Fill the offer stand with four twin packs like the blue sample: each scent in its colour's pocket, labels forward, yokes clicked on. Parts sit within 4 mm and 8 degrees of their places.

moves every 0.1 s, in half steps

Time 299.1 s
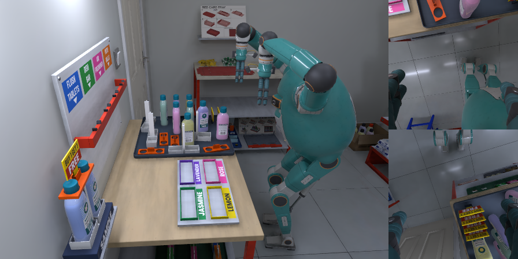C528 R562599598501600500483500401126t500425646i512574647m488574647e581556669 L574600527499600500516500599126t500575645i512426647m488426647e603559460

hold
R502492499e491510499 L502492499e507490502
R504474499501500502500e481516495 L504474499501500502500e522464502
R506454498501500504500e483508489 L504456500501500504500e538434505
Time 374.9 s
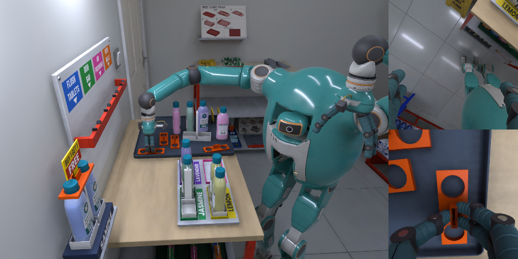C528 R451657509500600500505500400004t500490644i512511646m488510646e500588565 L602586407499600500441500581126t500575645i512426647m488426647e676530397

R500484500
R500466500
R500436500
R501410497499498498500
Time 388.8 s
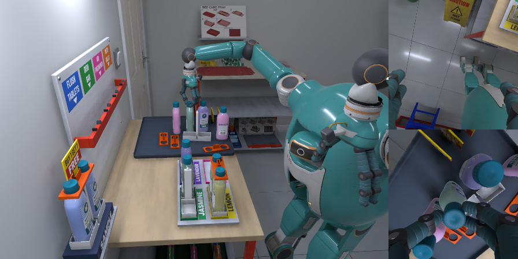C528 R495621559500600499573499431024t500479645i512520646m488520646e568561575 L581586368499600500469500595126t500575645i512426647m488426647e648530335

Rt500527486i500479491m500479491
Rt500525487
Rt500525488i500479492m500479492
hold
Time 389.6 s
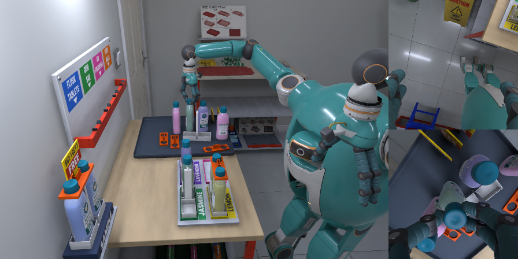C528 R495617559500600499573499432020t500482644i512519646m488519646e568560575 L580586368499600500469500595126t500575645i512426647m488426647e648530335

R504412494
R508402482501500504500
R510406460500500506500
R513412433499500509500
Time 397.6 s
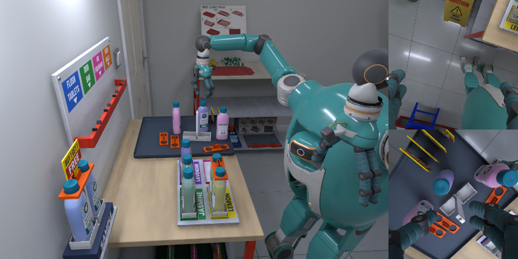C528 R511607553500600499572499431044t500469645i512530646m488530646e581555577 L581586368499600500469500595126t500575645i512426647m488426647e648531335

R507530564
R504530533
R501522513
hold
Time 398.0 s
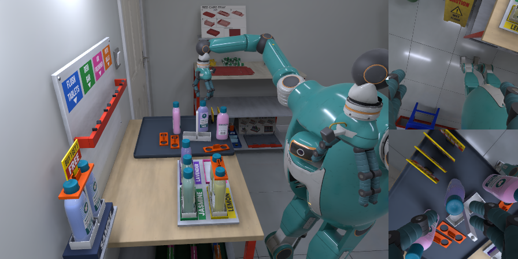C528 R511613562500600499572499431044t500469645i512530646m488530646e585554577 L580586368499600500469500595126t500575645i512426647m488426647e648531335

R500502500
hold
hold
R500510500e499508503
R500520500t500503500i500497500m500496500
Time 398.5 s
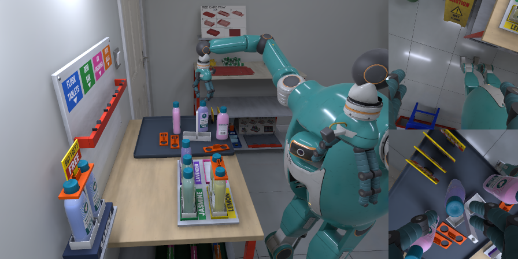C528 R511615562500600499572500431044t500469645i512530646m488530646e585555577 L580586368499600500469500595126t500575645i512426647m488426647e648531335

R500526500t500506499i500496499m500495499
R500528500t500502500i500498500m500498500
R500526500t500509501i500491501m500491501
R500522500t500510501i500490501m500489501
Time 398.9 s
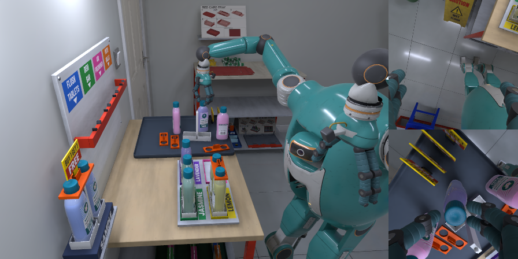C528 R511621562500600499572500431031t500476645i512524647m488524647e584555577 L581586368499600500469500595126t500575645i512426647m488426647e648531335

R500512500i500489500
Rt500509497i500493498m500493498
Rt500518491i500487494m500487494
Rt500528485i500479491m500479490
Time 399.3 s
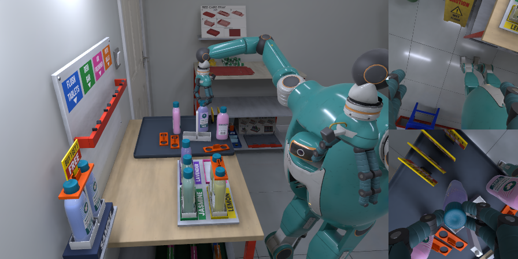C528 R511622562500600499572500431021t500481645i512520646m488519646e584555577 L580586368499600500469500595126t500575645i512426647m488426647e648531335

hold
Rt500527486i500478491m500478491
hold
hold
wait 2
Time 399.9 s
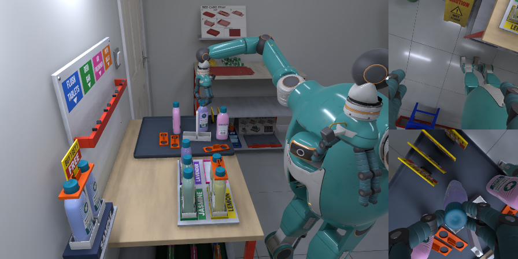C528 R511622562500600499572500431020t500482644i512519646m488519646e584555577 L580586368499600500469500595126t500575645i512426647m488426647e648531335

R500498500
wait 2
R500484500
R502464499
R505436496501498502500
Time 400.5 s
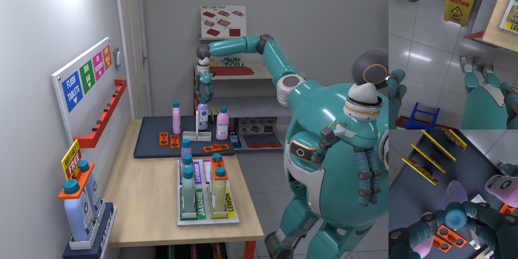C528 R511618562500600499572500431020t500482644i512519646m488519646e585555577 L580586368499600500469500595126t500575645i512426647m488426647e648531335

R509410490501496502500
R517390476500492504500
R526384462500486506500
R533400447500480506500
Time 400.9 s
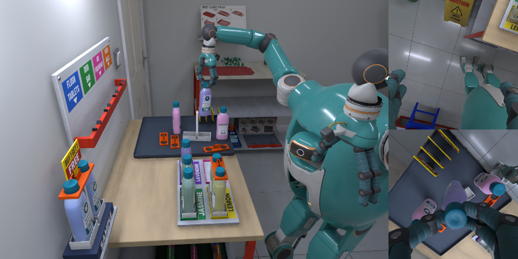C528 R516593556495600500578504437020t500482644i512519646m488519646e588554577 L580586368499600500469500595126t500575645i512426647m488426647e648531335

R534426433500474504500
R532458415499466503500
R524486401498460501500
R510514391499456496500
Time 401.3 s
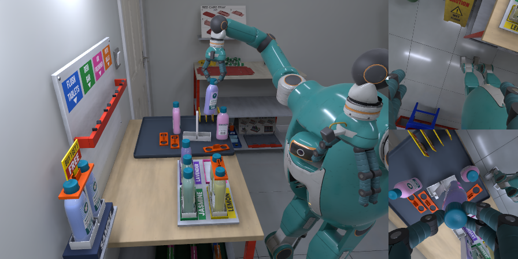C528 R522586540493600498590505456020t500482644i512519646m488519646e586554577 L581586368499600500469500595126t500575645i512426647m488426647e648531335

R494534384500452494500
R477546380502448493500
R462548380503448492500
R448548383503450492500e362536442
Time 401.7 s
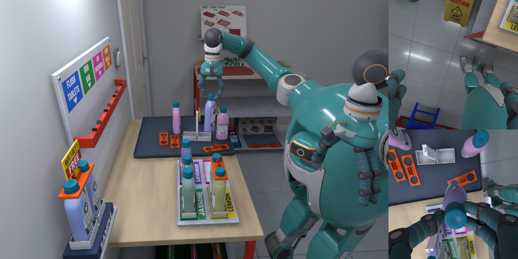C528 R517596511500600499600500497020t500482644i512519646m488519646e562559571 L580586368499600500469500595126t500575645i512426647m488426647e648531335

R440548388502452495500e373532427
R429544394501452497500
R425544405499454498500
R424538420499458498500
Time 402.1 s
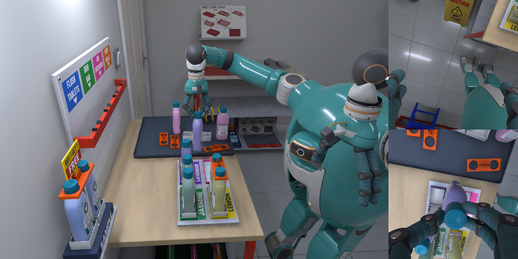C528 R502606489503600501595497532020t500482644i512519646m488519646e537567554 L580586368499600500469500595126t500575645i512426647m488426647e648531335

R433532436500466500500
R449522457501476502500
R467512474499486503500
R484504491
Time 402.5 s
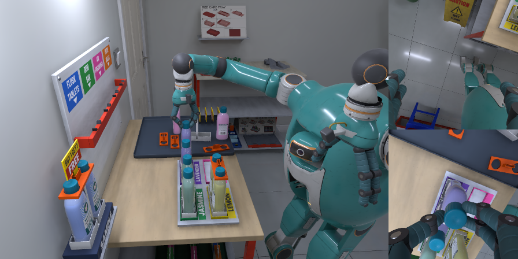C528 R492610480503600501588497547020t500482644i512519646m488519646e528572541 L580586368499600500469500595126t500575645i512426647m488426647e648531335

R496500500
R501498502500500500500
R500498500
hold
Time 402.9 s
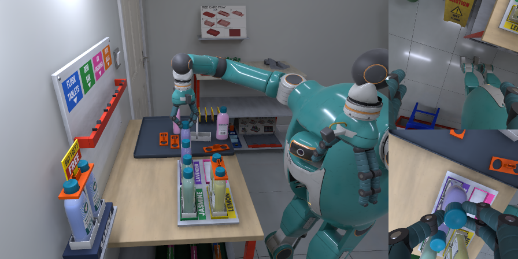C528 R492610480503600501588497547020t500482644i512519646m488519646e527572541 L580586368499600500469500595126t500575645i512426647m488426647e648531335

R500500500
R502504493501500502500
R503508486
R502514489501500502500
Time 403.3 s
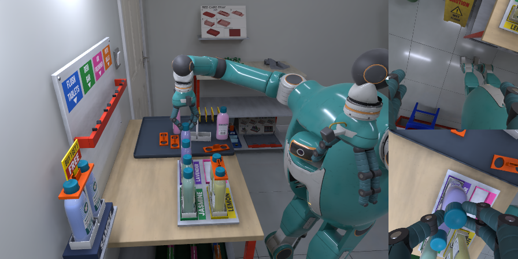C528 R492611478502600501588497547020t500482644i512519646m488519646e527573540 L580586368499600500469500595126t500575645i512426647m488426647e648531335

R500520496
R500522500t500526488i500477491e502502506
R501524502
R501522502
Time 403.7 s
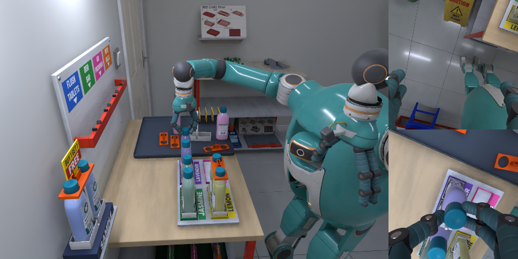C528 R492617478502600502588498547020t500482645i512519646m488519646e527574541 L580586368499600500469500595126t500575645i512426647m488426647e648531335

R500518500
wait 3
R500500500
hold
R500502500
hold
hold
R500504500t500514495i500488496m500488496
Rt500499500i500499500m500499500
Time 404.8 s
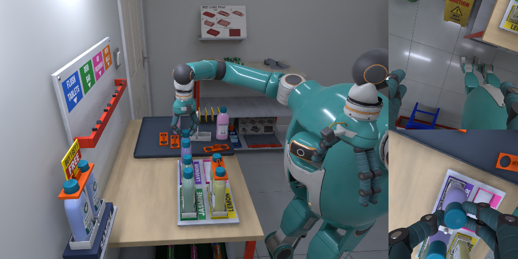C528 R492619478502600501588498547020t500482645i512519646m488519646e527575541 L581586368499600500469500595126t500575645i512426647m488426647e648531335

Rt500499500i500501500m500501500
Rt500498500i500503500m500503500
Rt500498500i500503500m500503500
hold
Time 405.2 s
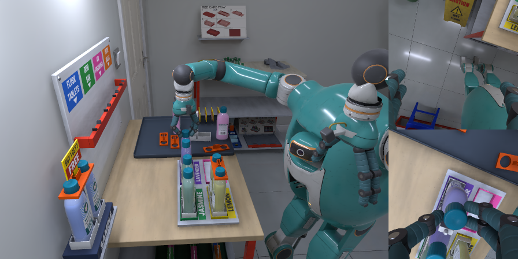C528 R492619478502600502588498547028t500478645i512523646m488523647e527575541 L580586368499600500469500595126t500575645i512426647m488426647e648531335

Ri500501500
hold
R500492500t500493500i500506500m500506500
R500480500
R501464504500502500500t500503500i500497500m500497500
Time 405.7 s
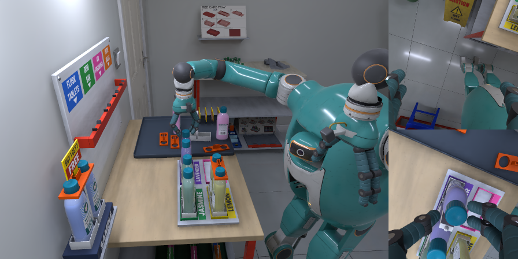C528 R493616478502600501588498547038t500473645i512528647m488527647e527575541 L580586368499600500469500595126t500575645i512426647m488426647e648531335

R502450512500504500500t500515497i500488498m500488498
R507452529500508500500t500504500i500495500m500495500
R512466553500514500500t500504499i500496499m500496499
R517484583499520498500t500495502i500501501m500502501
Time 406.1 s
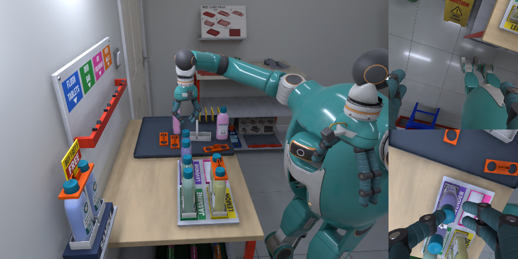C528 R494608487501600501592498540022t500481644i512520646m488519646e530571545 L580586368499600500469500595126t500575645i512426647m488426647e648531335

R522502607499526498500t500497501
R524516619499528498500
R525522621499530498500e588476578
R525524621499530498500
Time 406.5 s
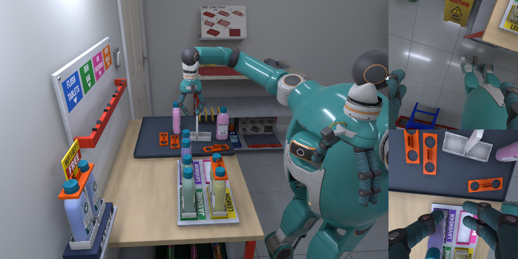C528 R499611513503600500598497519026t500478645i512521647m488521647e546567563 L580585368499600500469500595126t500575645i512426647m488426647e648531335

R523524622500530500500
R522526614502528499500
R522520601502526499500
R517516577499520498500
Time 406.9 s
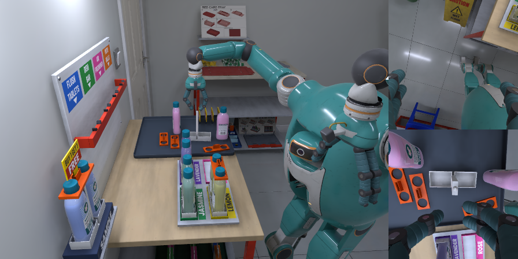C528 R504616536503600499600497498026t500478645i512521647m488521647e565561573 L580586368499600500469500595126t500575645i512426647m488426647e648530335

R509510552500512500500
R504506528500506500500
R502502510
R501500502
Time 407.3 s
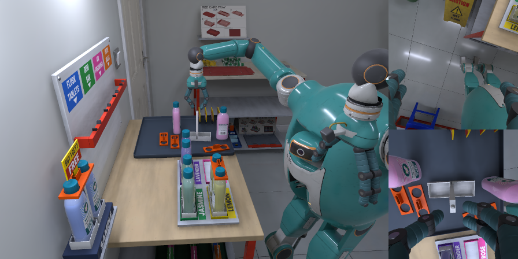C528 R504617541503600499600497494026t500478645i512521647m488521647e570559575 L580586368499600500469500595126t500575645i512426647m488426647e648530335

hold
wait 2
R500512500
R500524500t500504500i500496500m500496500
R498534501t500503499i500497499m500497499
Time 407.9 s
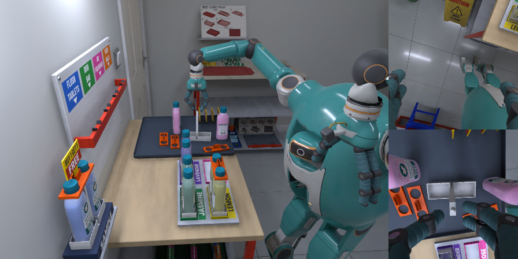C528 R504621541503600499600497494022t500480645i512519647m488519647e570559575 L581586368499600500469500595126t500575645i512426647m488426647e648530335

R498538501t500503500i500497500m500497500
R500534500t500504500i500495500m500495500
R502526499
R502516499t500504500i500495500m500495500
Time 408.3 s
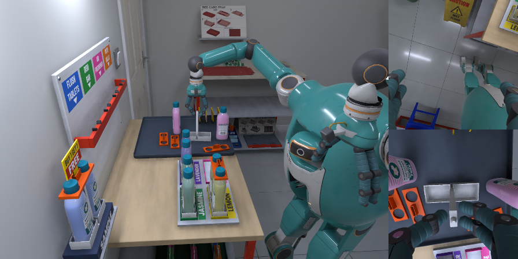C528 R504627541503600499600497494015t500484645i512515647m488515647e569560575 L580586368499600500469500595126t500575645i512426647m488426647e648530335

R500506500t500504500i500495500m500495500
Rt500501500i500499500m500499500
Rt500504499i500496499m500496499
Rt500509496i500493497m500493497
Rt500514493i500489495m500489495
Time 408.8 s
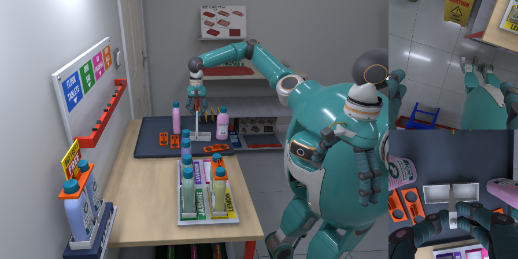C528 R504628541503600499600497494006t500488645i512511646m488511646e569560575 L580586368499600500469500595126t500575645i512426647m488426647e648530335

Rt500513494
Ri500490496m500490496
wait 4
R500498500
hold
hold
hold
R500486500
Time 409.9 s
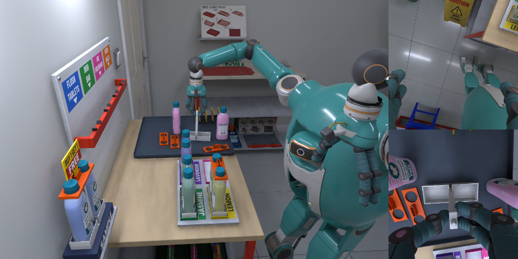C528 R504627541503600499600497494005t500488644i512510646m488510646e569560575 L580586368499600500469500595126t500575645i512426647m488426647e648530335

R500472500502502499500
R500452496
R502440489500506500500
R506444470500518500500
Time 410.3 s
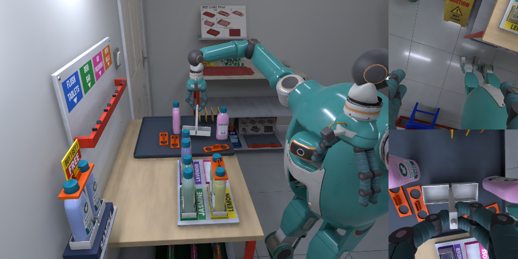C528 R505618540503600499600497492005t500488644i512511646m488510646e569559575 L580586368499600500469500595126t500575645i512426647m488426647e648530335

R510456447499530498500
R514472420499546498500
R518488397500560500500
R520502385500568500500
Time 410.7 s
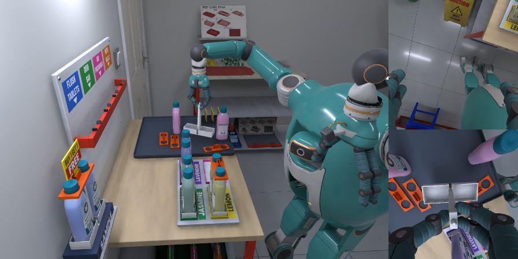C528 R508611524503600498592496460005t500488644i512510646m488510646e563562573 L580586368499600500469500595126t500575645i512426647m488426647e648530335

R521510383497572499500e437522471
R521516381497572499500e433518464
R522520380497570499500
R523520382497570499500
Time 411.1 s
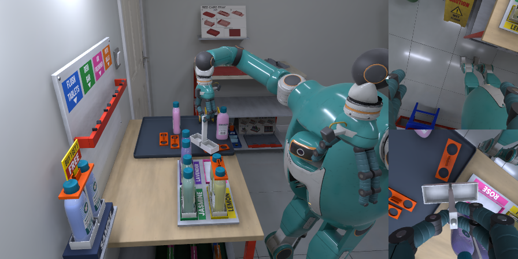C528 R513614498502600496559496420005t500488644i512510646m488510646e548566565 L580585368499600500469500595126t500575645i512426647m488426647e648530335

R523524386497570499500
R518518397498564501500
R516514413498554501500
R511510440499538498500
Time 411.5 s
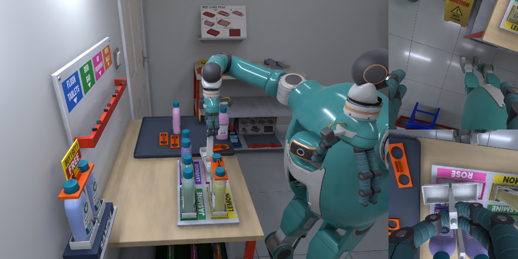C528 R517619476501600495517495402005t500488644i512510646m488510646e534571551 L580586368499600500469500595126t500575645i512426647m488426647e648530335

R507508463499524498500e479500474
R504504483498512501500
hold
hold
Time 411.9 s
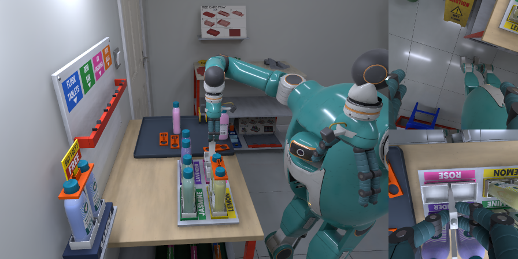C528 R519620471500600495506495400005t500488644i512510646m488510646e531571547 L580586368499600500469500595126t500575645i512426647m488426647e648531335

hold
R500504500
R499508498
R499512498
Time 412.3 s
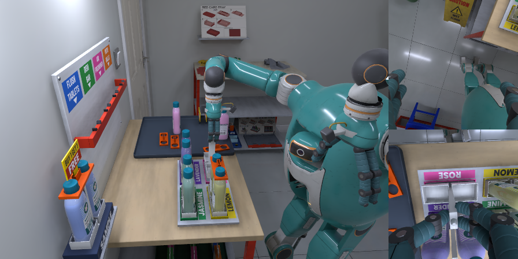C528 R519621471500600495506494400005t500488644i512510646m488510646e531571547 L580586368499600500469500595126t500575645i512426647m488426647e648531335

R500514500
R501516502
R501518502
R500518500
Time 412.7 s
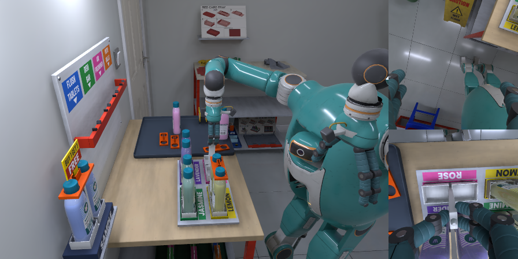C528 R519624471500600495506495400005t500488644i512510646m488510646e531573547 L580586368499600500469500595126t500575645i512426647m488426647e648531335

R499514498
hold
R500502500
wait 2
Rt500506498i500495498m500495498
Rt500499500i500499500m500499500
Rt500499500i500502500m500502500
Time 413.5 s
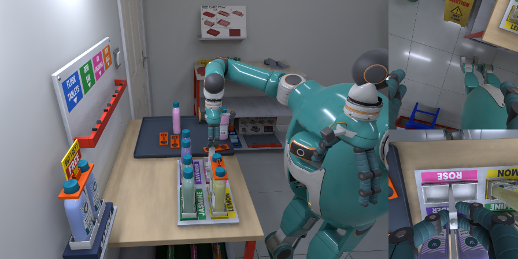C528 R519626471500600494506494400007t500487644i512511646m488511646e531574547 L581586368499600500469500595126t500575645i512426647m488426647e648531335

Rt500498500i500502500m500502500
hold
hold
R500492500t500495500i500505500m500506500
R500480500i500506500
